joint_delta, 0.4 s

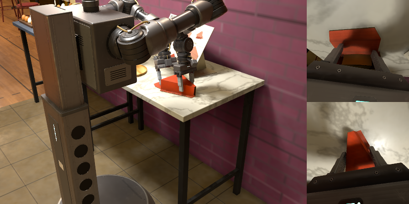R joints 106 5 -123 107 -65 9 95, 459 -116 833, -2 -17 -98, -100 -5 3, 63. L joints 92 18 -111 104 -47 7 69, 459 19 818, -12 -40 -91, 96 -29 0, 79. Torso joints 666. Base. Camera -537 -1165 1497, 53 71 -46, 79 -61 -2

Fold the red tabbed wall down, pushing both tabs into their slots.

R494505498510508471503495 L493496496492502496497501 T499 B500500500
